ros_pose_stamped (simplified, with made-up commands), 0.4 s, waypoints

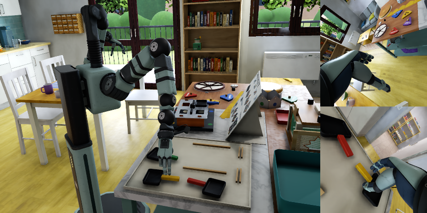R 95 -608 909, 0 0 -100, -64 -77 0, 42, tips 12 12 104, 20 66 105, 6 67 105, -9 33 55. L 345 422 1201, 0 0 -100, -100 0 0, 81, tips 13 10 103, 18 -89 104, 3 -89 105, -11 -90 102. Base. Camera -368 -1379 1518, 46 81 -36, 86 -51 -5
right_pose: {position: {x: 0.0950, y: -0.6081, z: 0.9094}, orientation: {x: -0.940, y: 0.341, z: 0.000, w: 0.001}}
right_gripper: {position: 0.0420}
right_thumb: {thumb_x: 0.0123, thumb_y: 0.0118, thumb_z: 0.1042}
right_index: {index_x: 0.0197, index_y: 0.0664, index_z: 0.1054}
right_middle: {middle_x: 0.0056, middle_y: 0.0665, middle_z: 0.1054}
right_ring: {ring_x: -0.0088, ring_y: 0.0333, ring_z: 0.0550}
left_pose: {position: {x: 0.3454, y: 0.4219, z: 1.2009}, orientation: {x: 0.707, y: -0.707, z: 0.000, w: 0.000}}
left_gripper: {position: 0.0806}
left_thumb: {thumb_x: 0.0126, thumb_y: 0.0103, thumb_z: 0.1033}
left_index: {index_x: 0.0177, index_y: -0.0890, index_z: 0.1043}
left_middle: {middle_x: 0.0033, middle_y: -0.0895, middle_z: 0.1053}
left_ring: {ring_x: -0.0105, ring_y: -0.0901, ring_z: 0.1021}
base: {forward: 0.0000, left: 0.0000, turn_left: 0.000}

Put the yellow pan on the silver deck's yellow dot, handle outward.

right_pose: {position: {x: 0.0782, y: -0.6155, z: 0.9026}, orientation: {x: -0.923, y: 0.384, z: 0.000, w: 0.001}}
right_gripper: {position: 0.0419}
right_thumb: {thumb_x: 0.0124, thumb_y: 0.0118, thumb_z: 0.1040}
right_index: {index_x: 0.0197, index_y: 0.0665, index_z: 0.1054}
right_ring: {ring_x: -0.0088, ring_y: 0.0339, ring_z: 0.0545}
left_pose: {position: {x: 0.3454, y: 0.4218, z: 1.2010}, orientation: {x: 0.707, y: -0.707, z: 0.000, w: 0.000}}
base: {forward: 0.0000, left: -0.0001, turn_left: 0.000}
